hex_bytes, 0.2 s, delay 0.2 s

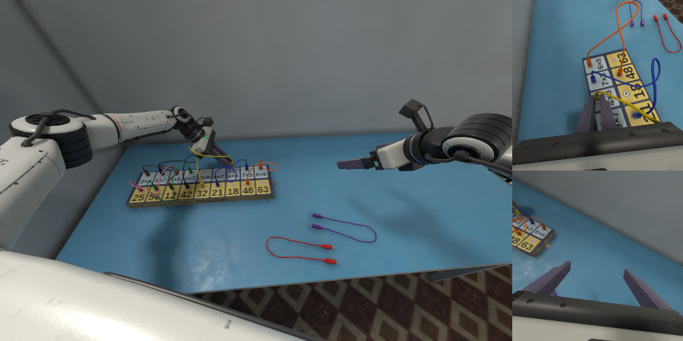R 322 361 381, -8 76 65, 93 -18 32, 128. L -111 514 500, 58 82 -2, -3 0 -100, 12. Base. Head 14 48. Camera 588, 0 74 67, 100 0 0

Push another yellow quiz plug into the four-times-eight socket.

8008008008008008000007DD80582F8247FF7FAFFF800800800800800
